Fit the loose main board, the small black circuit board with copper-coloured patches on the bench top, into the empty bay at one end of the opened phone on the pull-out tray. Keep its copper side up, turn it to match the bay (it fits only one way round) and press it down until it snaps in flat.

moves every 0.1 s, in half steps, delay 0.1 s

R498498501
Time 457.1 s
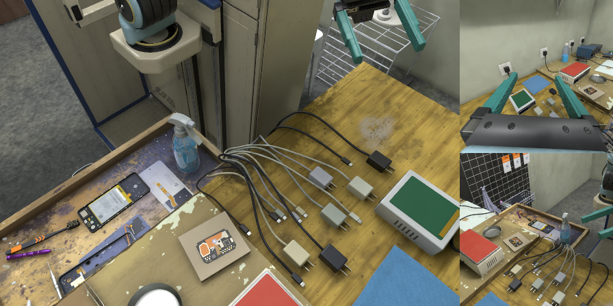C555 R562582351512515402402518491080e487513405

R494498497500502500500
R488500491501504497500
R478500483505510485500
R469500479514518469500
R465502476522528450500
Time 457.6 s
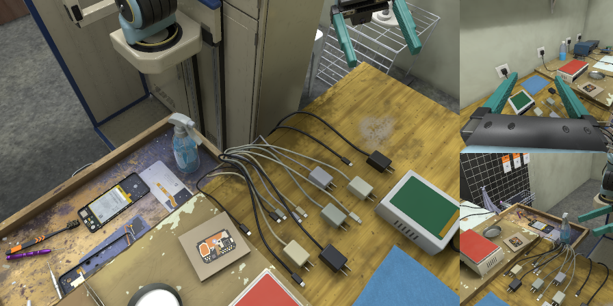C555 R558582348507519402405530499080e485513405

R464504477525536436500
R464504477524540430500
R464506477521542430500
R464508477521544432500
R466510478520544431500
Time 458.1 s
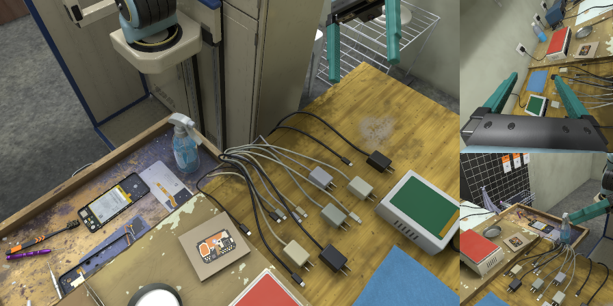C555 R548584342490541409447575540080e478510406

R467510480518546432500
R467510480516550433500
R467512480517550434500
R470512480515552435500
R471512482514554436500
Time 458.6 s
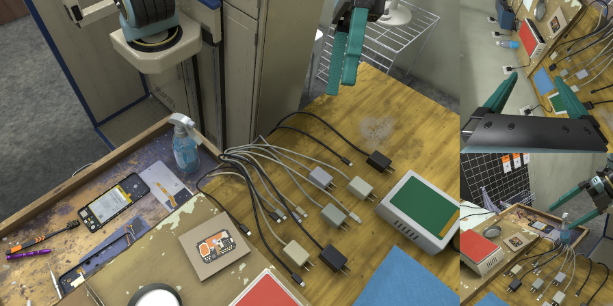C555 R540587336485563424523577559080e472508408

R472514479513556439500
R472512479511558440500
R473514481511558440500
R473514481511560443500
R473514478512562445500
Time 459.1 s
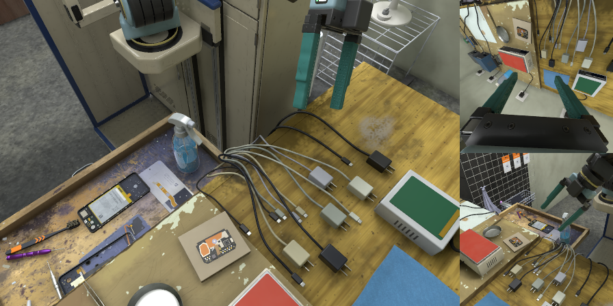C555 R532592331488579440585540535080e467507409

R475514477510564446500
R473514478510564446495
R473516478511564447500
R472516477510566450494
R473518474511568452500
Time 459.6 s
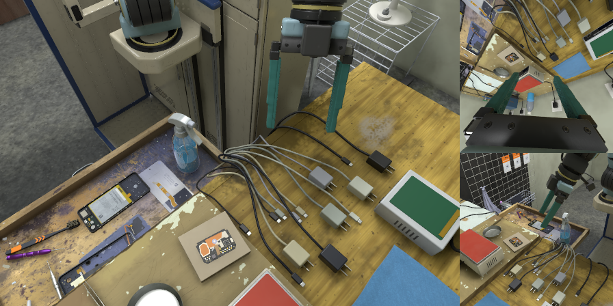C555 R526596324498588453597490477072e464507408

R473518474511568452497
R472518472511568452500
R470520473510570454497
R472522472511570456500e485502483
R469524472512570458497
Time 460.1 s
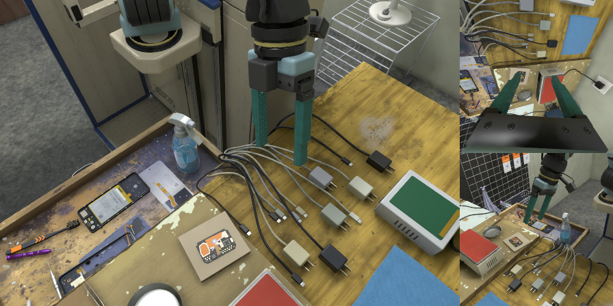C555 R518602317509591461551462423066e461507405

R467526471512572458500
R468528470512572458497
R465530467513572460500
R463534468514572461500
R463542468515574463500
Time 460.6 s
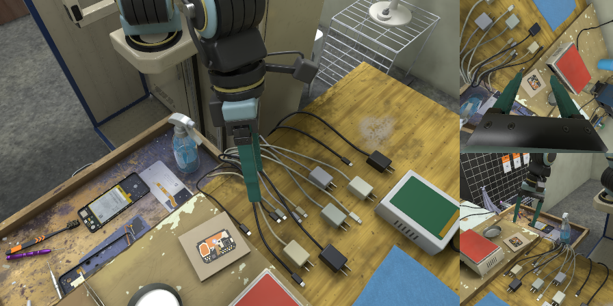C555 R509611308519591463475468409060e459508400

R461546469515574463500
R461554469516572468500
R458560469515570470500
R463564473515556478500
R469564479512540488500e520524456
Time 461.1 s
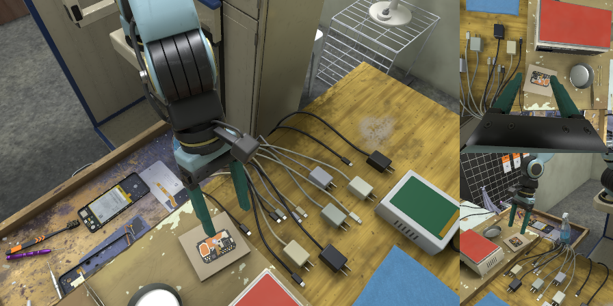C555 R499626300521591464419496442060e459513388

R478556485509524495500e527522463
R488538491506510499500e520516474
R493518495
R497506499
hold
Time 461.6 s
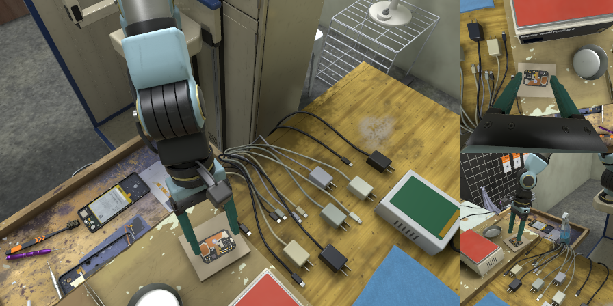C555 R496635297519592466413500451060e463517382

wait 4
R500496500
hold
hold
hold
R500500500
R501504497
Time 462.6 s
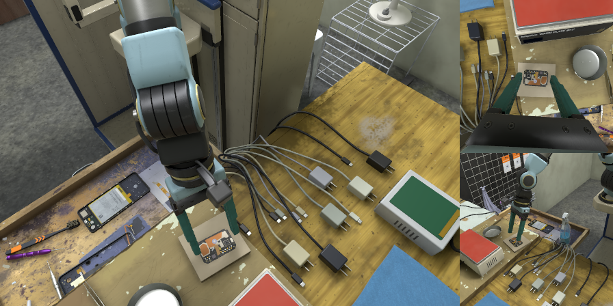C555 R496635297519592466413500451060e463517382

R501508497e512504493
R501510497e515504494
R502508499501498502500
R501508497
R501508497
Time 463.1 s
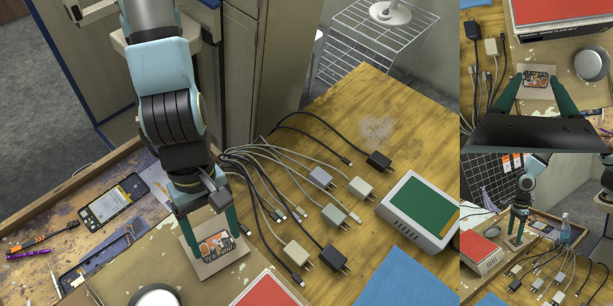C555 R496638296519593467413500450060e466518380

R501510497
R501508497
R501508497
R499508498
R500510500
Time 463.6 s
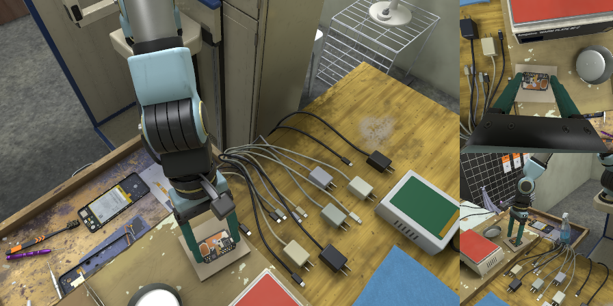C555 R497641295519593467413500450060e466519378

R501508502
R500506500
R500504500
R498504501
hold
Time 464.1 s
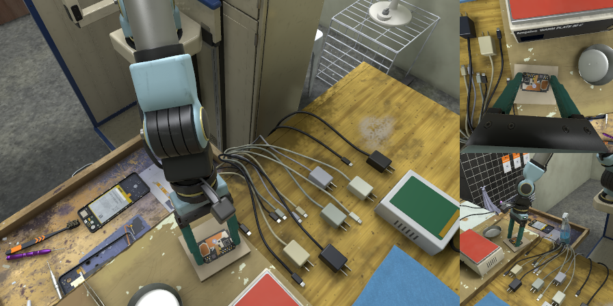C555 R497643295519592467413500450060e466520377

R498504501
R500506500
R500498500
hold
hold
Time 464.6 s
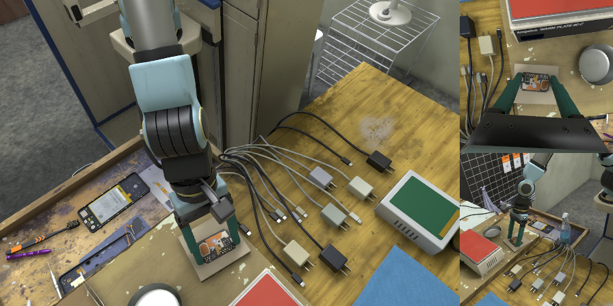C555 R497643295519593467413500450060e466520377

hold
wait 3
R500500500500500500489
hold
hold
R499500503500500500494
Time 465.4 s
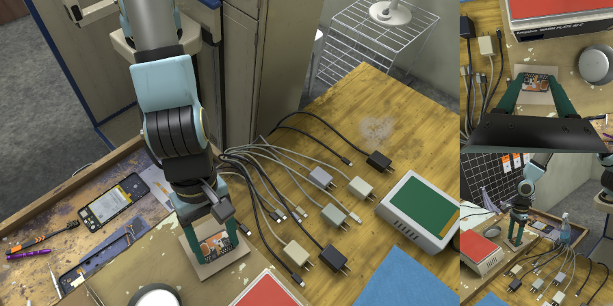C555 R497643295519592467413500450053e466520377

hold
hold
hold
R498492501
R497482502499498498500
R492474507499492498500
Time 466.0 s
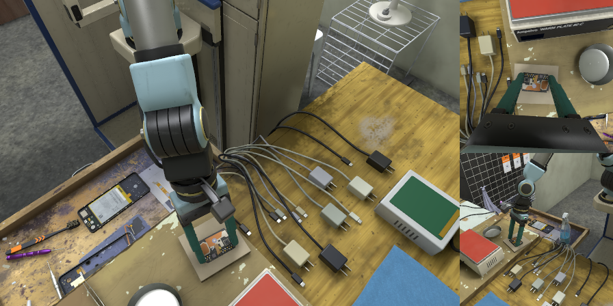C555 R497642295519592467413500450053e465519378

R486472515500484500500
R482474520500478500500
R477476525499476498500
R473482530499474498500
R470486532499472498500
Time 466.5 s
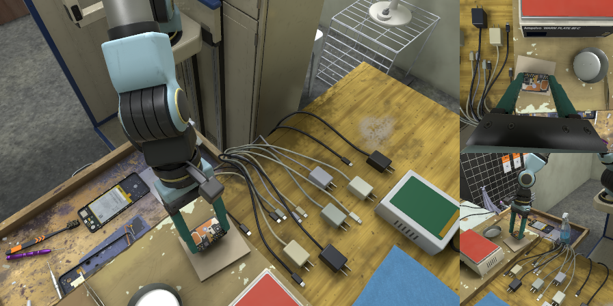C555 R492635300525592470423500436054e455515383

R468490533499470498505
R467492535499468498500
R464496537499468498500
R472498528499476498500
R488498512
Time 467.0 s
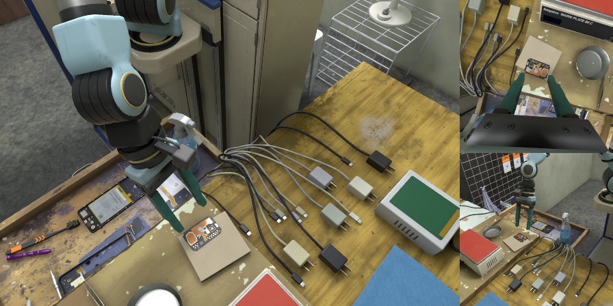C555 R483633309534591477444500417049e443514387

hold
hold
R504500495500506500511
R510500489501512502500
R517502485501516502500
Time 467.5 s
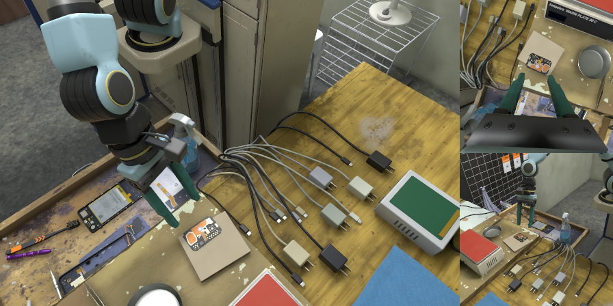C555 R483633309534591477444500417053e444514387

R521504481501520502500
R521506481501524502500
R519510482501524502500
R518514483502522503500
R514518485502520503500
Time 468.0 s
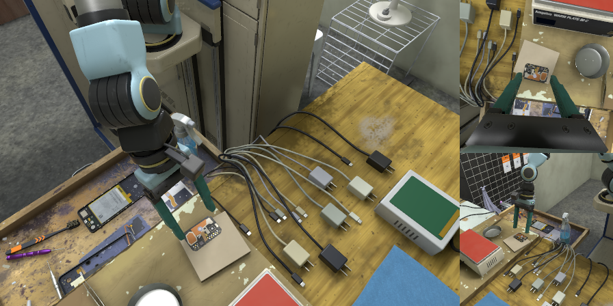C555 R488636304527592472429500430060e453515383

R510518489501514502500
R504514495500506500500
R502506499500502500500
hold
hold
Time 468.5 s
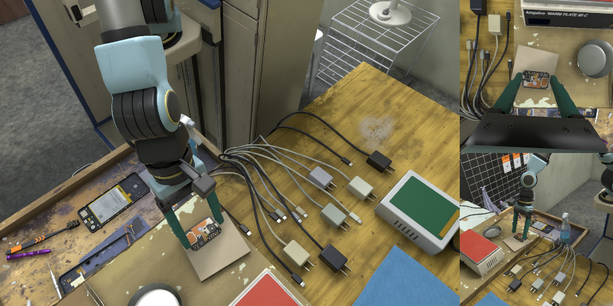C555 R490639302524593471423500436060e457516381

hold
R500502500
R501506497
R501508495500502500500
R502508496
R502508499
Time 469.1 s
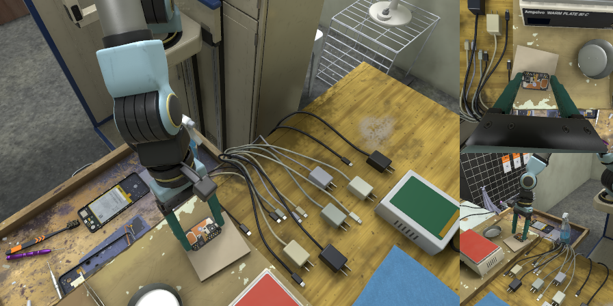C555 R491641301524593471422500437060e457517379

R500506500
R498504501
R498504501
R500504500
R500498500
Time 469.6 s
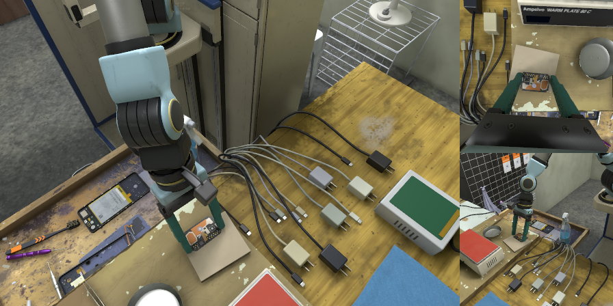C555 R491643301524593471422500437060e457518378

hold
hold
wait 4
R500500500500500500489
hold
hold
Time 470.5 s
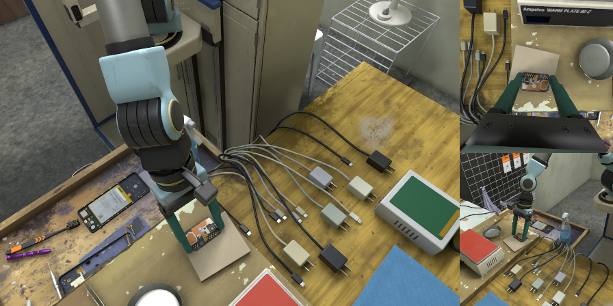C555 R491643301524593471422500437053e457518378

hold
hold
R498500501500500500494
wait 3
R499490503
R498480504500498500500
R492472510499490498500
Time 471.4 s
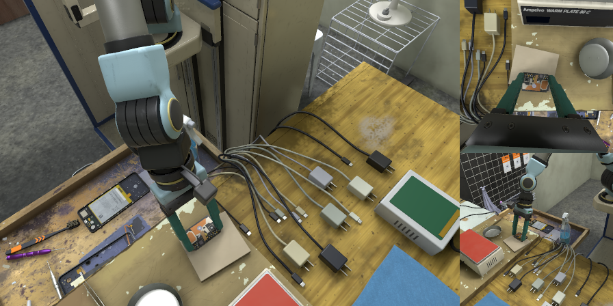C555 R490641302524593471423500437053e457517380

R486470515499482498500
R479472524499474498500
R473476530499470498500
R467482535499468498500
R464486537499468498500
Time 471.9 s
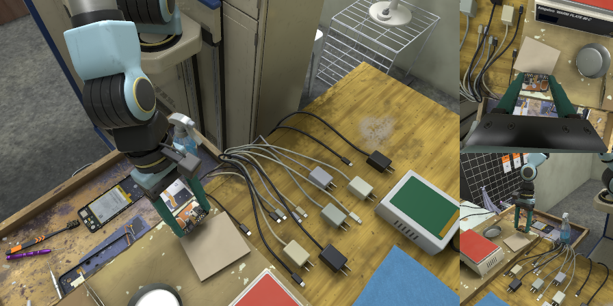C555 R484634308531592476440500420053e447514386

R463492540499466498500
R460498542501464497500
R460500542501464497500
R459504545501464497500
R459508545499462498500
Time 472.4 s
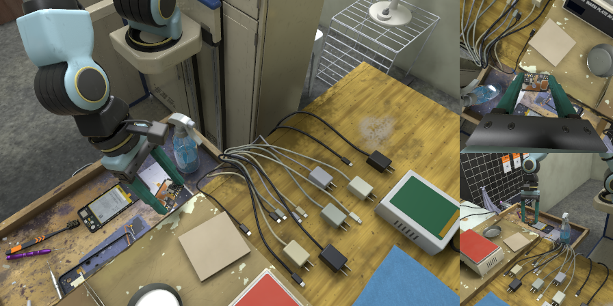C555 R473634319539591487469500405053e437513390

R460512542499462498500
R460516542501464497500
R460520542501464497500
R461522541501462497500
R463524540502462499500e462516487
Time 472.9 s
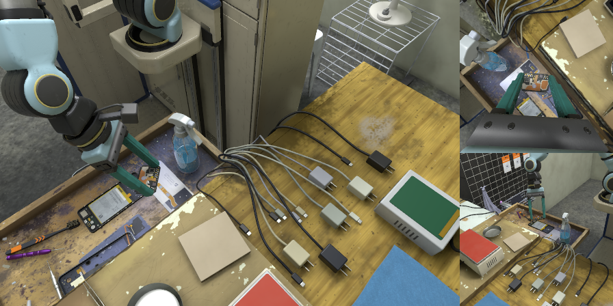C555 R462639330544590501504500400053e428515390

R462528538502462499500
R464532537501464497500
R466536534501464497500
R468538533502462499500
R472542531502462499500
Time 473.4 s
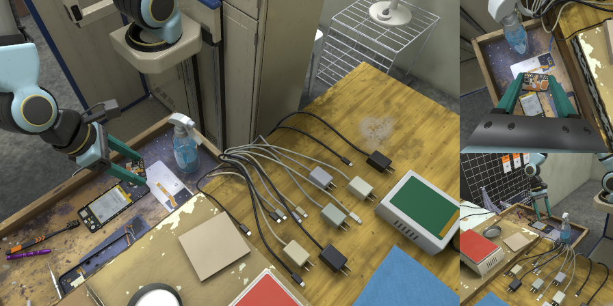C555 R453648340543589518538500408053e418521384

R475544529502464499500
R477546525502466499500
R480544521500466500500
R484544516500472500500
R488540512500480500500
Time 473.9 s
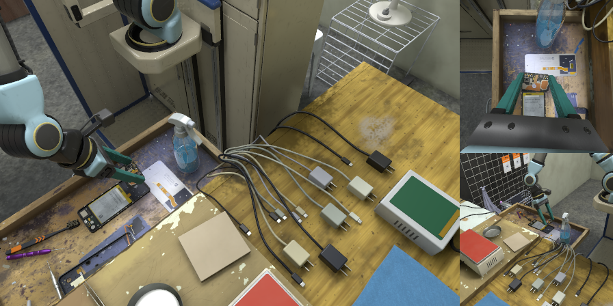C555 R447660346536588531565500424053e412530375

R492532507
R496520505500498500500
R498510504
hold
hold
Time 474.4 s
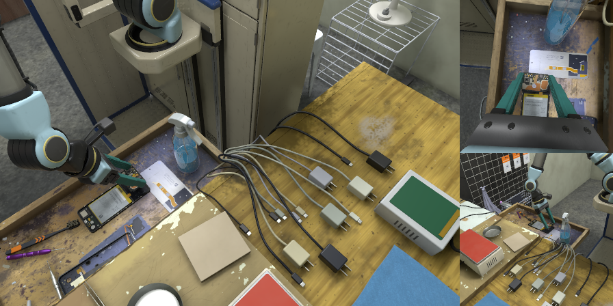C555 R445666347535588533568500427053e411533371

hold
R505506497
R509516495
R507520496502498499500
R502518499
R501514502
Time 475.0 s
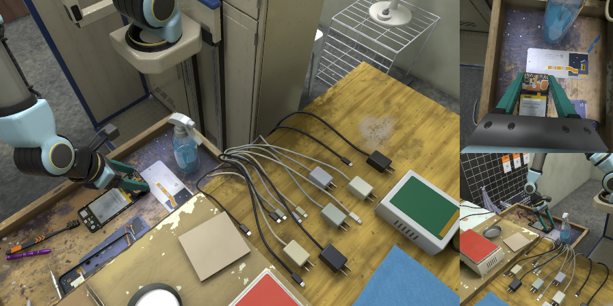C555 R447670346535587534569500427053e410536368

R500510500
hold
R499502498
R497502499
hold
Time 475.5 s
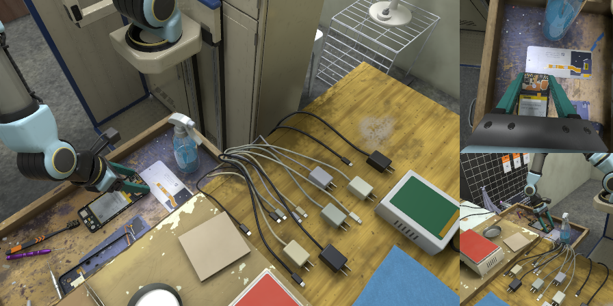C555 R446672346535587534569500427053e410538367

hold
R499498498
hold
hold
hold
R501500502499500498510
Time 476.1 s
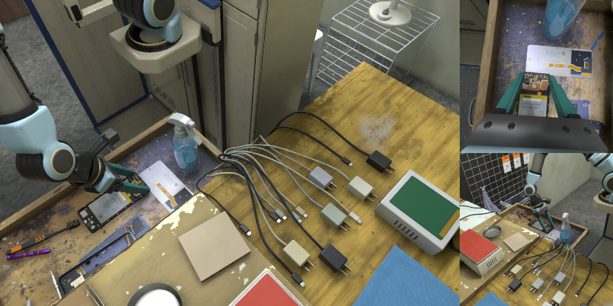C555 R446672346535587533569500427053e410538367

R501500502499500498506
R500498500500500500500
R500498500
R498496501
R494492501
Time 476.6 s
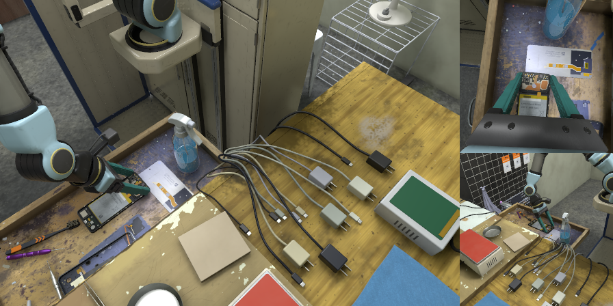C555 R446671346535587533569500427059e409538367

R492490498500500500477
R493494495
R495498496
R496500498
R496502498
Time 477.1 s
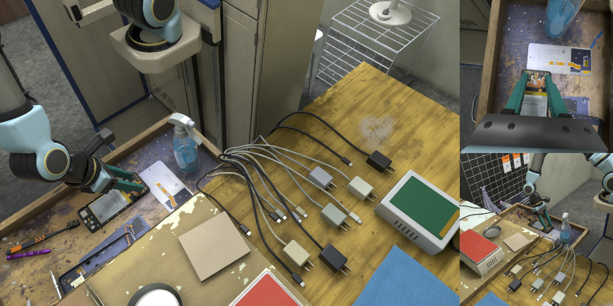C555 R444670345535587533569500427036e409538368

R497504499e491506501
R500504500
R500504500
R497504499
R497504499
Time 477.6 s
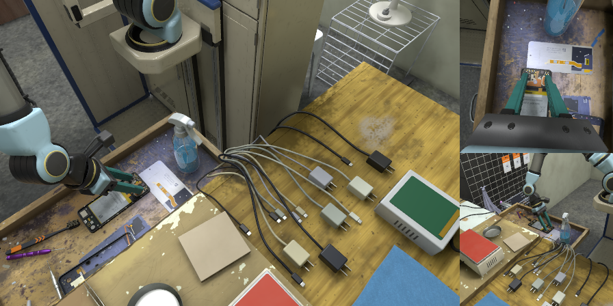C555 R444672344536587533569500427036e408539367

R496504498
hold
R497504499
R497508499
hold
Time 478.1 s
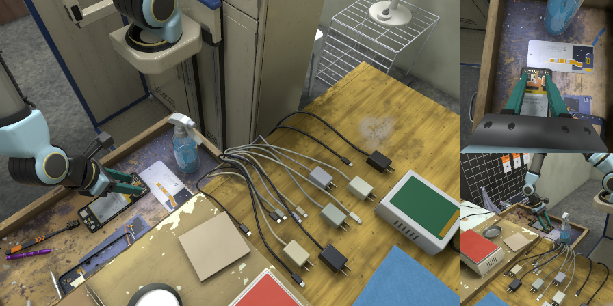C555 R444672344536587534569500427036e407540367

hold
R500494500
R501480502498500501540
R503458505498500501540
R502440508500500500540
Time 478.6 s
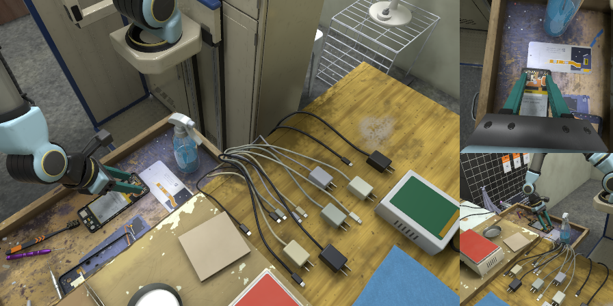C555 R444668344535587533569500427048e409536370

R502426515500500500500
R501420522
R503424529
R504436530
R502452524
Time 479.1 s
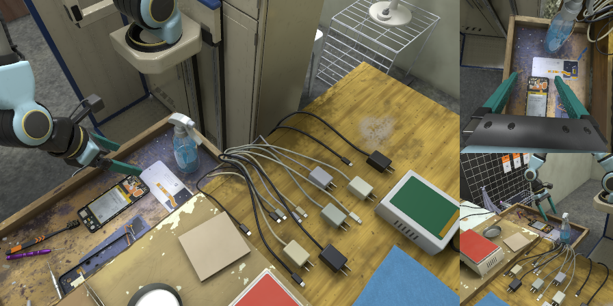C555 R444649350535588533569500427079e416522384

R504470519e507482528
R502484511
hold
hold
hold
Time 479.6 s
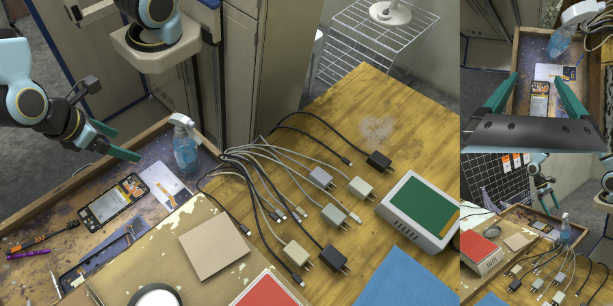C555 R445644353535588533569500427079e417519388

hold
hold
hold
hold
hold
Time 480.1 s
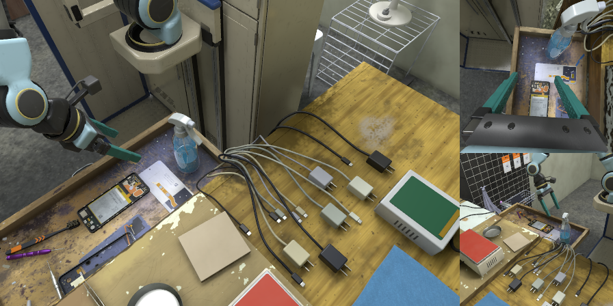C555 R445644353535588533569500427079e417519388

hold
hold
hold
hold
hold
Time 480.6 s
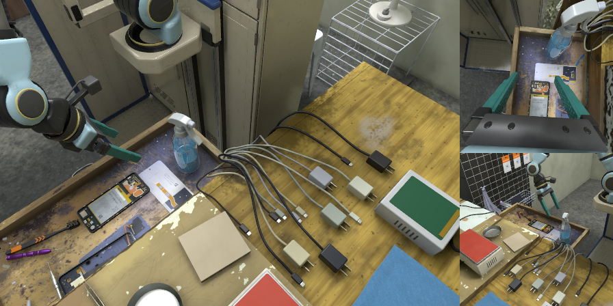C555 R445644353535588533569500427079e417519388

done
